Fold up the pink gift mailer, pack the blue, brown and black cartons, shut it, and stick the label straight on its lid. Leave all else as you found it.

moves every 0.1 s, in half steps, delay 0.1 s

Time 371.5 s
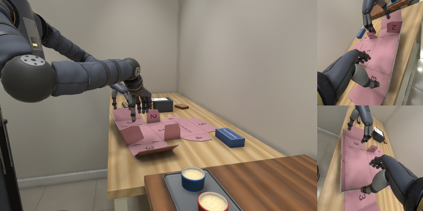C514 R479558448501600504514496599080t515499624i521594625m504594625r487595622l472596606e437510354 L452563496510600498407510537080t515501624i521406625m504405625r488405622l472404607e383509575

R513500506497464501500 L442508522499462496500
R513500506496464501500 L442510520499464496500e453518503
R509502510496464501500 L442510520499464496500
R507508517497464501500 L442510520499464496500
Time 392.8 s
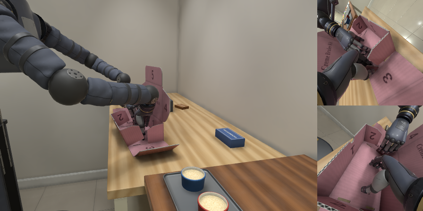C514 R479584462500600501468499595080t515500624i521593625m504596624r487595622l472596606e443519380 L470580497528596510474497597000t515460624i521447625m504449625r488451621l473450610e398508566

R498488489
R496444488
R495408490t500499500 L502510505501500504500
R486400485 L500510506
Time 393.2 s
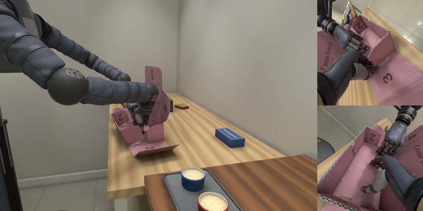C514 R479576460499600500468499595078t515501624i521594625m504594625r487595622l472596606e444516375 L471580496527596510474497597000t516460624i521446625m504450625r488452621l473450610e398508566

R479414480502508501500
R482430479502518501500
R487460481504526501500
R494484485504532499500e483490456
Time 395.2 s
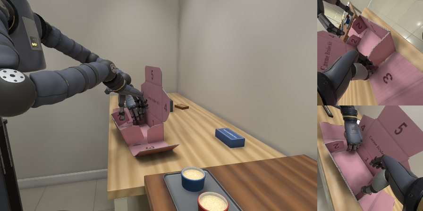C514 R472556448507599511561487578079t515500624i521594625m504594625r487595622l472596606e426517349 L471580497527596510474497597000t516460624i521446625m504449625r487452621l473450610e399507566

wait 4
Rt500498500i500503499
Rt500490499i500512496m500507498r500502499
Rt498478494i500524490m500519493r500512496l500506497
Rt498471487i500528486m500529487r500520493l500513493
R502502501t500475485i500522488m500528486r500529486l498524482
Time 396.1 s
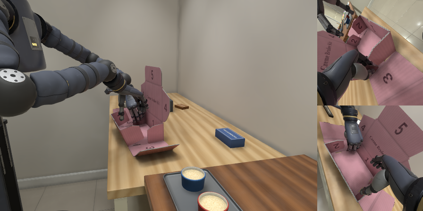C514 R472556448507599511561487578096t514484621i521611619m504607621r487602619l472600605e426517349 L471580497527596510474497597000t516460624i521446625m504449625r487452621l473450610e399507566

Rt500485489i500513491r500521489l498522480
Rt502494493i500506495m500508494
Rr500507495
Rt501499498
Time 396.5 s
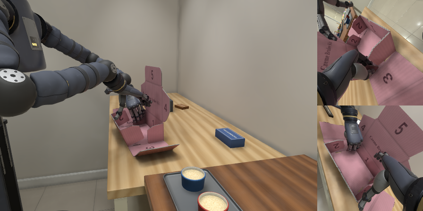C514 R472557448507599511561487578096t515464608i521629608m504630609r487627607l470622587e426517349 L471580497527596510474497597000t516460624i521446625m504449625r487452621l473450610e399507566

R499502502498508499500l499503496
R497504501498524499500
R496504501499534502500
R496504499499536502500
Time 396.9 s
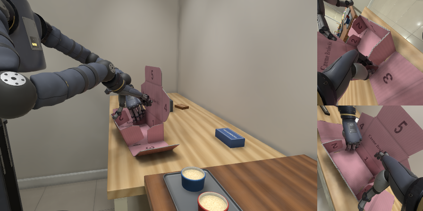C514 R472557448508599509569488571096t515464606i521630607m504630608r487631604l470623586e424521351 L471580497527596510474497597000t516460624i521446625m504449625r487452621l473450610e399507566

R498504499499536502500
R496506499499538502500
R496504501497538501500
R496504501497536501500
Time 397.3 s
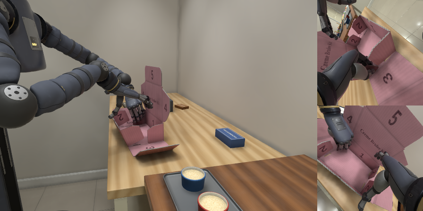C514 R471558448509599507586489549096t515464606i521630607m504630608r487631604l470623586e421528357 L471580497527596510474497597000t516460624i521446625m504449625r487452621l473450610e399507566

R496504499497536501500
R496504499499536502500e495524534
R496506501499536502500
R496506501497538501500
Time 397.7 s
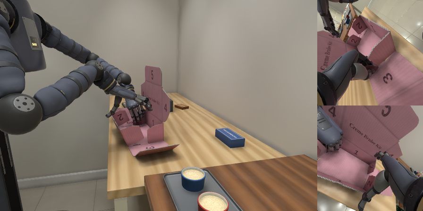C514 R470559447509600504597490524096t515464606i521630607m504630608r487631604l470623586e420533364 L471580497527596510474497597000t516460624i521446625m504449625r487452621l473450610e399507566

R496506499497538501500
R496504499497536501500
R496506499497536501500
R497510501499536502500
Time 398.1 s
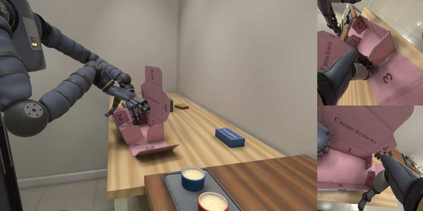C514 R469559447509600500600491497096t515464606i521630607m504630608r487631604l470623586e418539374 L471580497527596510474497597000t516460624i521446625m504449625r487452621l473450610e399507566

R499530502498532499500e491514533
R504560501498522495500e483512518
R506564502498512495500e481512506
R504536501
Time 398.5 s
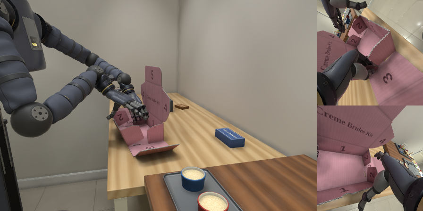C514 R469568446510599497597490477096t515464606i521630607m504630608r487631604l470623586e415542379 L471580497527596510474497597000t516460624i521447625m504449625r487452621l473450610e399507566

hold
R502500501500500500500
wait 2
R518500504501500504500
R535500510502500507500
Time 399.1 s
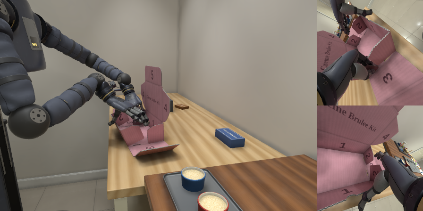C514 R469571447510599497596489476096t515464606i521630607m504630608r487631604l470623586e415542379 L471580497527596510474497597000t516460624i521447625m504449625r487452621l473450610e399507566

R544502515
R541502516501500504500
R528506510500500506500
R515510505502500507500
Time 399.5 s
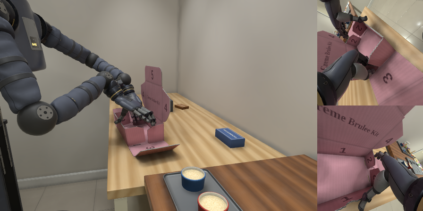C514 R477570450505600498597494476096t514463606i521630607m504630608r487631604l470623586e419540384 L471580497527596510474497597000t516460624i521446625m504449625r487452621l473450610e399507566

R506514502502500507500t501500500 Lr500501500
R504516501502500507500
R503516499
hold
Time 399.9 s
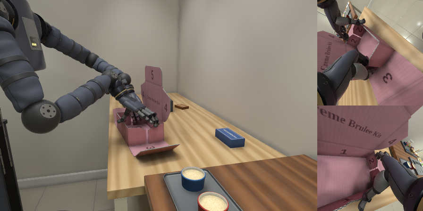C514 R478571450501600500597499476096t514463606i520632605m504631607r487631604l470623586e420540384 L470580497527596510474497597000t515460624i521447625m504449625r487451621l473450610e399507566

Ri501497502 Lr501503499
Rt502501500i501497503
Ri502497503m501499501 Lt503483493i499510496m500506497r501502499
Lt501494498i500503499m500502499r500501500
Ri502496503 Lt500501500i500499500m500499500r500499500l500499500
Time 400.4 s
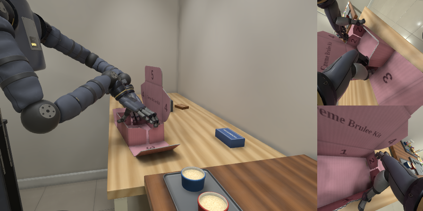C514 R478571450502600500597498476096t515463605i520631606m504631608r487631604l470623586e419540384 L470580497527596510474497597000t515461624i522446625m503449625r488452622l473450610e399507566

Rt501501502i502496503 Lt500502500i500498500m500498500r499497500l500497500
Rt501502502 Lt500503500i500496500m500497500r500495500l500496500
Rt501502502i501495504m500499501 Lt500503500i500496500m500496500r500495500l500495500
Lt500512500i500488500m501486500r500484501l500485500
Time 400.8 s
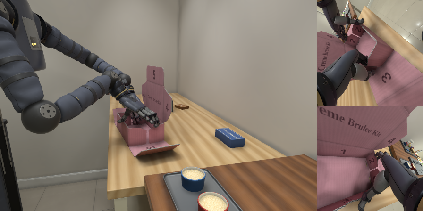C514 R479571450502600500597498476096t515463606i522632605m504631608r487631604l470623585e420540384 L470581497526596511474496597004t515464624i522443625m504446625r487447622l473447610e399508566

Ri500493505 Lt500519500i500481500m500478500r500476500l500476500
Rm500498501 Lt500525500i500475500m500476500r500473500l501477501
Rt501502502i500492506 Lt500527500i500473500m500477500r500474499l499476499
Ri500491506 Lm500480500r500481500l500482497
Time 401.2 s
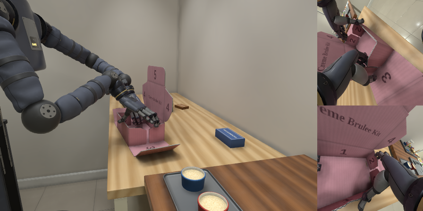C514 R479571450502600500597498476096t515463606i522632605m504631608r487631604l470623585e420540384 L470581497526596511474496597057t515490624i522416625m504419626r487417622l473418610e399508566

Rm501498501 Lt500511500i499490500r500488500
Ri500491506 Ll501494498
Ri499491506
Ri499490506 Ll500499500
Ll500498499
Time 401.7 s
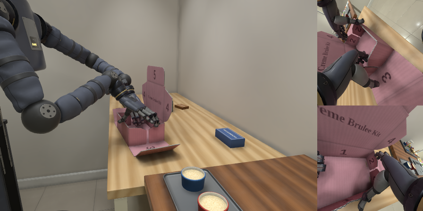C514 R479571450503600500597498476096t515464606i522631606m504630609r487631604l470624585e420540384 L470581497526596511474496597079t515501624i521406625m504406626r487405622l473406607e399508566

L500494500
Ri500490506 L491458495
Rm500501500 L481418494
L472402497499494502500l500501501
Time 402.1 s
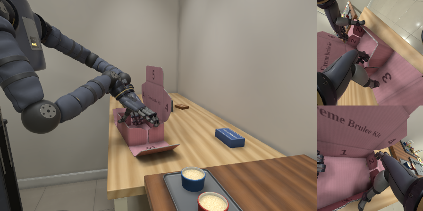C514 R479571450503600500597497476096t515464606i521630606m504629609r487631604l470624585e420540384 L469575497526596511474496597079t515501624i521406625m504406626r487405622l473404606e398504569

L466410505497488503500
Ri500491506m500500499 L467436523496478507500l499500500
Rt500501501 L466466539494470511500
L467484546492466512500l500499500
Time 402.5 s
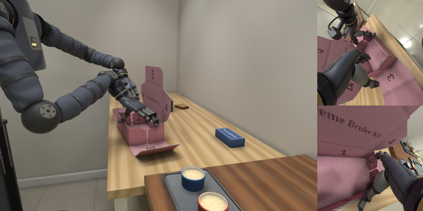C514 R479571450503600500597497476096t515464606i521630607m504630608r487631604l470624585e419540384 L461558500522597511463498593079t515501624i521406625m504406626r487405622l472405607e390498576

L467490548492464512500
L469492548494464511500
Ri501491506 L469492548494466511500
L469490548492466510500
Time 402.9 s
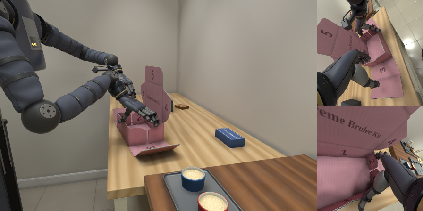C514 R479571450503600500597497476096t515464606i520630607m504630608r487631604l470624585e420540384 L453555510511599510440499580079t515501624i521406625m504406626r487405622l472404607e379495582

L469490548492464510500
Ri502491506 L469490548494464511500
Rt501501500 L469492548494466511500
L470494545492466510500
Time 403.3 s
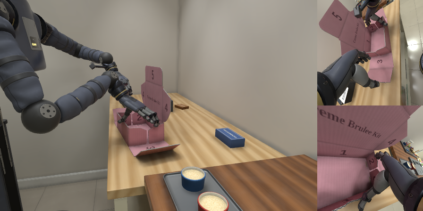C514 R479571450503600500597497476096t515464606i520630607m504630608r487631604l470624585e419540384 L445553520502600507421497562079t515501624i521406625m504406626r487405622l472404607e367490586

L473498542491464508500
L480504535492464506500
L486510529492464504500
Rt500502502i501490507 L488514523490464503500
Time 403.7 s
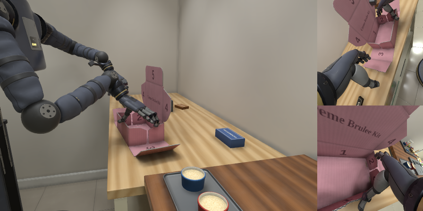C514 R479571450503600500597497476096t515463605i521630607m504630608r487631604l470624585e419540384 L439553528496600500408497539079t515501624i521406625m504406626r487405622l472404607e358486588

L488516521491464501500
L490518522491464501500
Ri501490506 L491522520491464501500
L492536518492468499500
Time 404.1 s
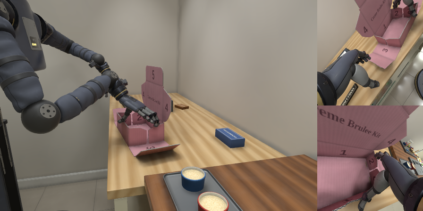C514 R479571450503600500597497476096t515464606i521630607m504630608r487631604l470624585e419540384 L436556533496600492401498513079t515501624i521406625m504406626r487405622l472404607e353485589

L493546515492472499500
L495534509496484501500
Rt501502501
hold
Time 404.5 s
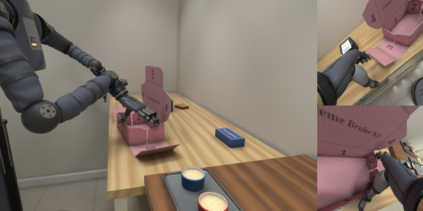C514 R479571450503600500597497475096t515464606i521630607m504630608r487631604l470624585e419540384 L435563535498599487400498497079t515501624i521406625m504406626r487405622l472404607e352487588

hold
Rt501502502i501491505
hold
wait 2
L501526503485498493500
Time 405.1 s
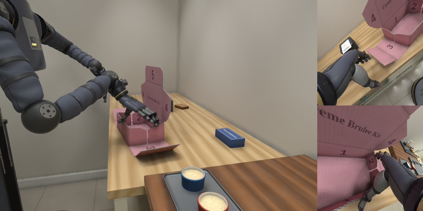C514 R479571450503600500597497476096t515464606i521629607m504630608r487631604l470624584e419540384 L435563535498599487400498498079t515501624i521406625m504406626r487405622l472404607e352487588

L501552503474496485500
L499566502468496483500
L501564496470498483500
L505556487476500490500
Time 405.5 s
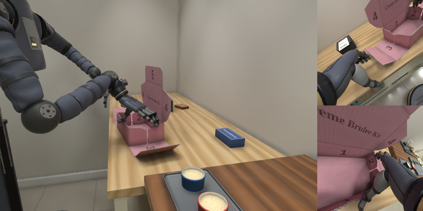C514 R479571450503600500597497476096t515464606i521629607m504630608r487631604l470624584e419540384 L435573535509595469400507495079t515501624i521406625m504406626r487405622l472404607e349491587

L510546478483500494500e505544487
L515528467491500497500e511540487
L517512462e512532489
Ri501492505 L520502460e516526491
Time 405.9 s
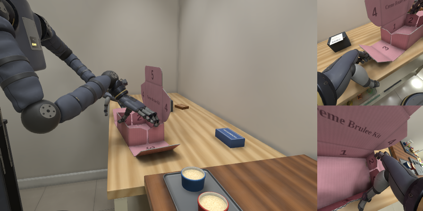C514 R479571450503600500597497476096t515464606i521629607m504630608r487631604l470624584e419540384 L437581529513590459401511494079t515501624i521406625m504406626r487405622l472404607e351499584

L521496458501500498500e520522492
L521482456507500498500e519518494
L521466456511502498500i501500500e519514494
L521454456518506491500e518510496
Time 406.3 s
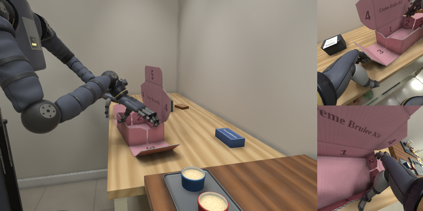C514 R479571450503600500597497476096t515464606i521629607m504630608r487631604l470624584e419540384 L441578520514591462401513494079t515501624i520406625m504406626r487405622l472404607e355503583

L521450456520510486500
L520458460518518479500
L520472465513524475500i502498500
L520482471509526473500
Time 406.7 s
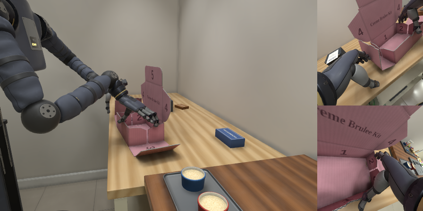C514 R479571450503600500597497476096t515464606i521630607m504630608r487631604l470624584e419540384 L445569512523593472403525506079t515501624i520407625m504406626r487405622l472404607e357505582

L521488475506526475500
L522494478505526474500
L522498478503526473500
L522500478500526475500
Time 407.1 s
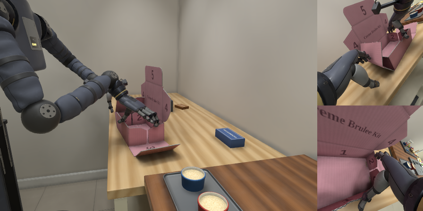C514 R479571450503600500597497476096t515464606i521630607m504630608r487631604l470624584e419540384 L449566507535589471413543525079t515501624i521406625m504406626r487405622l472404607e357509580

Ri500492505 L522500480498528476500
L523500482497530478500
L522500484496530480500
L522500484496532482500i500499500
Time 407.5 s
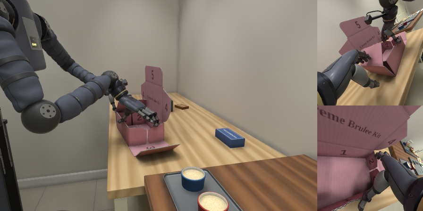C514 R479571450503600500597497476096t515464606i521630607m504630608r487631604l470624584e419540384 L454565503543581461429557541080t515501624i522406625m504406626r487405622l472404607e357515576

L523500482498532482500
L524498479497534484500
L525498477496534488500e544518483
L525498475496536492500e553514482
